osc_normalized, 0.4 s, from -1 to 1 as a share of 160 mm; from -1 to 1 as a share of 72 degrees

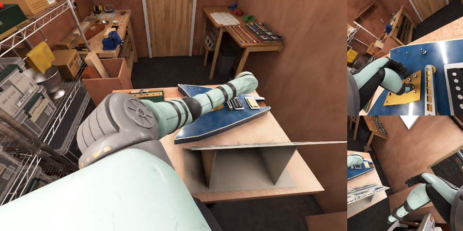R 340 38 574, 0 0 -100, 100 0 0, 81, tips 13 -10 103, 18 89 104, 3 90 105. L 523 454 58, 0 0 -100, 26 -97 0, 22, tips 12 -23 104, 21 -56 105, 5 -58 105. Base. Head 60 49. Camera 33 69 605, 32 57 -75, 87 -50 0

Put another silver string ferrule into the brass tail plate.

[0.000, 0.000, 0.000, 0.000, 0.000, 0.000, -1.00, 0.000, 0.000, 0.000, 0.000, 0.000, 0.000, 0.000, 0.000, 0.000, 0.001, 0.001, 0.064, 0.000, 0.000, 0.000, 1.00, 0.013, -0.152, -0.047, -0.015, 0.067, -0.019, 0.000, 0.057, -0.022, 0.000, 0.000, 0.000, 0.000, 0.000]
